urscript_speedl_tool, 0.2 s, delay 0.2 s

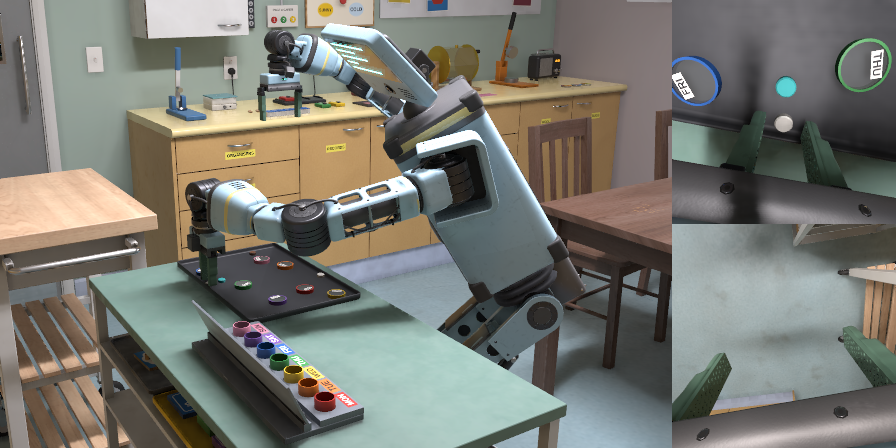R -164 367 2291, -1 100 0, -80 -1 -60, 110. L -308 677 1761, -1 100 0, 52 0 -85, 36. Base. Camera 702, 0 29 96, 100 0 0

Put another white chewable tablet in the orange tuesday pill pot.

speedl(in_tool([0.000, 0.000, 0.000, 0.00, 0.00, 0.00]), a=5) # right
rq_move(0) # right
speedl(in_tool([0.000, 0.000, 0.000, 0.00, 0.00, 0.00]), a=5) # left
rq_move(171) # left
set_base([0.000, 0.000, 0.00])
